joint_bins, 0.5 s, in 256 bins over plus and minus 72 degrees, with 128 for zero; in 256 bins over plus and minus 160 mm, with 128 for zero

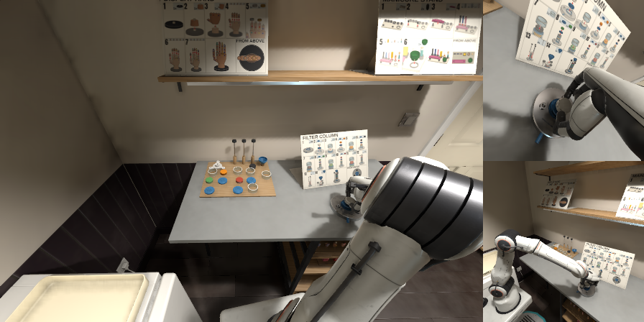R joints 58 14 108 31 37 -73, 453 -458 947, 1 0 -100, 91 -41 1, 21, tips 24 37 154, 24 96 156, 9 63 89, -14 60 80, -31 59 73. Torso joints 469. Base. Camera 28 140 1553, 81 -14 -57, -17 -99 0

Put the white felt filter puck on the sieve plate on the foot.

128 129 129 131 126 126 10 128 128 128 128 128 128 128 128 128 128 128 128 128 128 128 128 128 128 128
